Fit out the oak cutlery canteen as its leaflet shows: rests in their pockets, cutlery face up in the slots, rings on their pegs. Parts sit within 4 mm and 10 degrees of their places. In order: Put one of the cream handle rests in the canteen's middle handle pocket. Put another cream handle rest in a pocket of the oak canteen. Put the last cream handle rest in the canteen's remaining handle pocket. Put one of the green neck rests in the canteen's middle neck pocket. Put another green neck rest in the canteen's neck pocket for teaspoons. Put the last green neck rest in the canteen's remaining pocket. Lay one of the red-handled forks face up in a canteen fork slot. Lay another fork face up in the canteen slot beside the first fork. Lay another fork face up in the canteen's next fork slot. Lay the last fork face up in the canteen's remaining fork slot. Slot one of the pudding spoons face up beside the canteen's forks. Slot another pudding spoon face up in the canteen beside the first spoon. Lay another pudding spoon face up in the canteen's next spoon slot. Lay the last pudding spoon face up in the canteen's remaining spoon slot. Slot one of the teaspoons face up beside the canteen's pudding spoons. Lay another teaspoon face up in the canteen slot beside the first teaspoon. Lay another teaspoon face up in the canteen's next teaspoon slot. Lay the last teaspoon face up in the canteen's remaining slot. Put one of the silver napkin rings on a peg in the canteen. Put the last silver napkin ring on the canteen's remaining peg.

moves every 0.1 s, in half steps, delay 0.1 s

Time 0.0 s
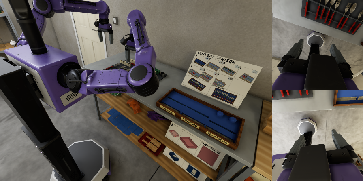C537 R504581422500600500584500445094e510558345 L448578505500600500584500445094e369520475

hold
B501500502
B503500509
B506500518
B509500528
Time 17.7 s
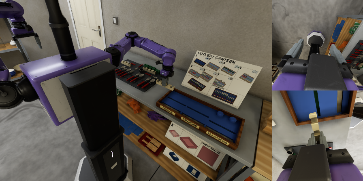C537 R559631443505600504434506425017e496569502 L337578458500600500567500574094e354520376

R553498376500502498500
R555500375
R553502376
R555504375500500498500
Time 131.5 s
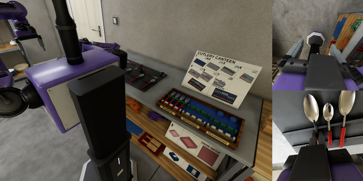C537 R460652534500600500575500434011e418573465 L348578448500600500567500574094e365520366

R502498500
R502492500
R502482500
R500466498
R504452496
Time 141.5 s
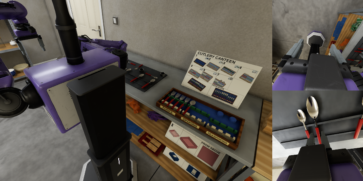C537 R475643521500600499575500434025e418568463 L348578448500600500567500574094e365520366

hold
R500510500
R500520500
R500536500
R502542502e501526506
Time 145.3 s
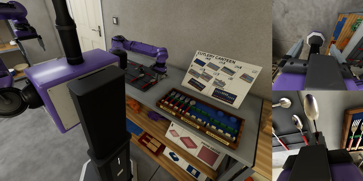C537 R551638467499600500575501434011e471575498 L348578448500600500567500574094e365520366

R584498384e638512489
R580500383e636510477
R580500381500500498500e635510465
R578500381e632510454
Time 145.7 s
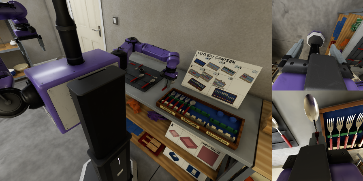C537 R565638447499600500575501434011e495578497 L348578448500600500567500574094e365520366

R578500381
R578498381
R578500379
R578500379
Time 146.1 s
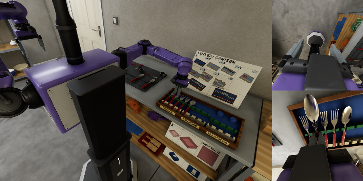C537 R577638429499600500575501434011e518579487 L348578448500600500567500574094e365520366

R576504379
R572510388
R564516401
R550522424
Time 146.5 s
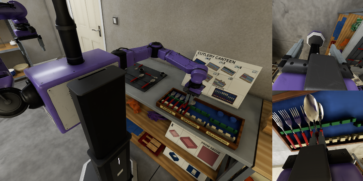C537 R590639408499600500575501434011e536577471 L348578448500600500567500574094e365520366

R533526450
R518522476
R507514493
hold
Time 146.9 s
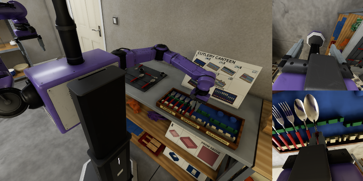C537 R597643397499600500575500434011e543577461 L348578448500600500567500574094e365520366

hold
hold
hold
R500510500
R500518500
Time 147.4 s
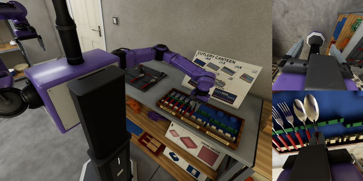C537 R597643397500600499575500434011e543577461 L348578448500600500567500574094e365520366

R500524500
R502520500
R500518500
R500516500
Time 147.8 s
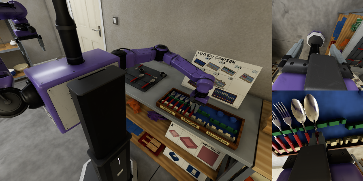C537 R597647397500600500575500434011e544578460 L348578448500600500567500574094e365520366

R500514500
R500510500
hold
hold
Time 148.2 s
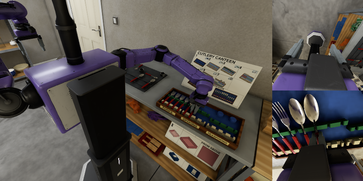C537 R597649397500600499575500434011e544578460 L348578448500600500567500574094e365520366

hold
R500500500500500502514
hold
hold
hold
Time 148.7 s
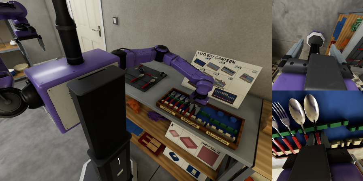C537 R597649397499600500575500434025e544578459 L348578448500600500567500574094e365520366

R500496500
R500492500
R500482500
R498472500
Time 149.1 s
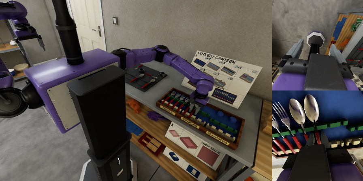C537 R597649397499600500575500434025e544578459 L348578448500600500567500574094e365520366

R493460513
R482448534
R467450568
R450462598
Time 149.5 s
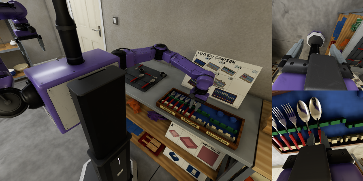C537 R595642400499600500575500434025e542577462 L348578448500600500567500574094e365520366

R440482617500500500500
R435494626
R435500628
R435500628e392508582
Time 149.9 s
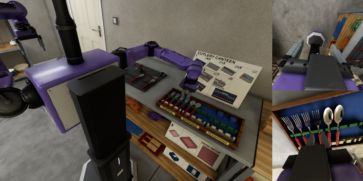C537 R587638417500600499575499434025e530578478 L348578448500600500567500574094e365520366

R433502626e387498572
R431500626e384496561
R427500623
R422500621
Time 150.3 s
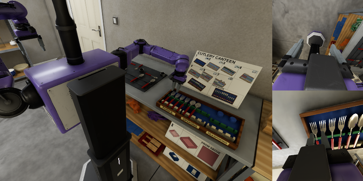C537 R576638438500600499575499434025e510579491 L348578448500600500567500574094e365520366

R416500616
R409500612e362490523
R403498605502498500500e360490511
R396500600e357492499
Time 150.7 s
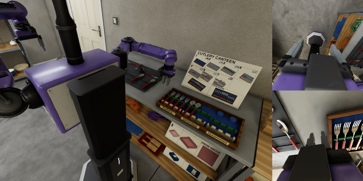C537 R562638459500600499575499434025e488578498 L348578448500600500567500574094e365520366

R391500592e358486485
R387500587e358480473
R380500579e357476459
R375500572e361476446
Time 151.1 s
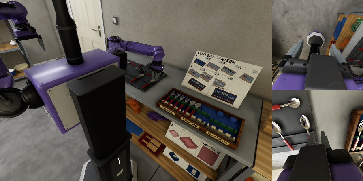C537 R544638475501600500575499434025e463576496 L348578448500600500567500574094e365520366

R372502566e366476434
R372502562e373476423
R378508559e389480419
R391514552e411486425
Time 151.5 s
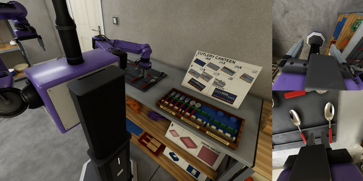C537 R522638487501600500576499434025e439573486 L348578448500600500567500574094e365520366

R416522541e437492442
R445524528
R471520515
hold
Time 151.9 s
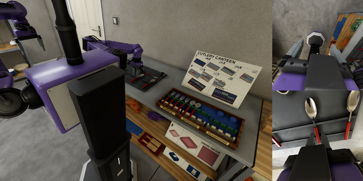C537 R506641494500600500575500434025e426571475 L348578448500600500567500574094e365520366

hold
R500502500
hold
R500500500
R500504500
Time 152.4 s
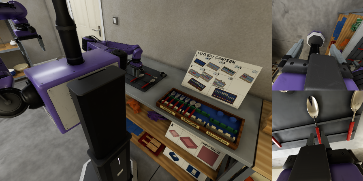C537 R505643495500600500575500434025e426571474 L348578448500600500567500574094e365520366

R502514500
R502528500
R502540500e503526506
R500542500e505526506
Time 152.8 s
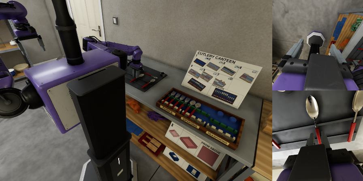C537 R505646495500600500575500434025e426572475 L348578448500600500567500574094e365520366

R500534500
R500522500
hold
hold
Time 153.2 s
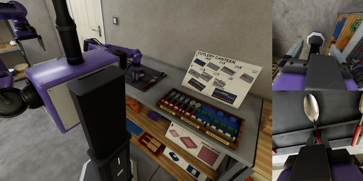C537 R505652495500600500575500434025e427576476 L348578448500600500567500574094e365520366

hold
R500500500500500500475
hold
hold
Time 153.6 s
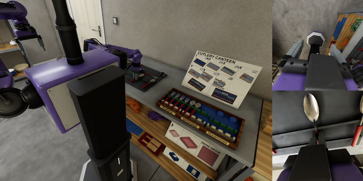C537 R505652495500600500575500434011e427576476 L348578448500600500567500574094e365520366

hold
R500498500
R500490500
R500480500
R500466500
R504452498
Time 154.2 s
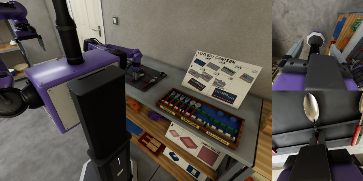C537 R505651495500600500575500434011e427575475 L348578448500600500567500574094e365520366

R523442487e511480509
R550440475e527486527
R582456461e558500554
R607474450e588508573
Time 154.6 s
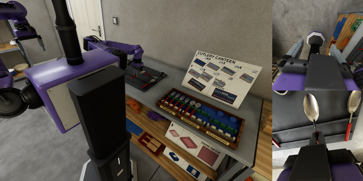C537 R508642494500600500576500434011e428571477 L347578448500600500567500574094e365520366

R623492443e609518581
R626498440e623522575
R624500436e630524565
R619500431e632524552
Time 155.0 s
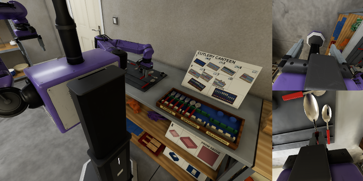C537 R528638485499600500576501434011e445573490 L348578448500600500567500574094e365519366

R614498423e635522542
R610498418e636518528
R605498410e634518516
R600500405e637516503
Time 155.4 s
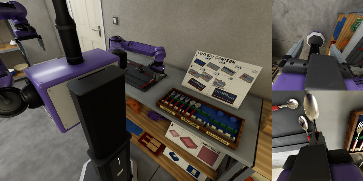C537 R548638472499600500576501434011e469576498 L348578448500600500567500574094e365520366

R596500397e636510493
R591500394e635508482
R585500390500502498500e630506472
R580498387e623510463
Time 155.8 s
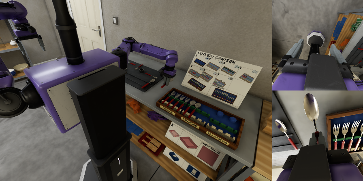C537 R563638457499600500576501434011e493578497 L348578448500600500567500574094e365520366

R576500385
R574500383
R572500382
R570500380
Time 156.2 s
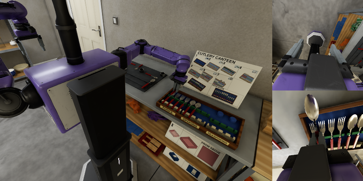C537 R578638436499600500575501434011e514579489 L348578448500600500567500574094e365520366

R567500378
R567500378
R570502380
R568506382
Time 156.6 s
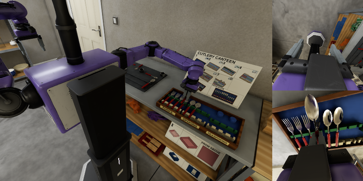C537 R588638417499600500575501434011e533577475 L348578448500600500567500574094e365520366

R561512393
R552518408
R538522438
R524524463
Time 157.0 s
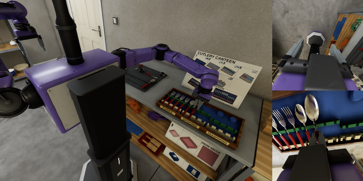C537 R600640397499600500575501434011e545576457 L348578448500600500567500574094e365520366

R511518487
R504510498
hold
hold
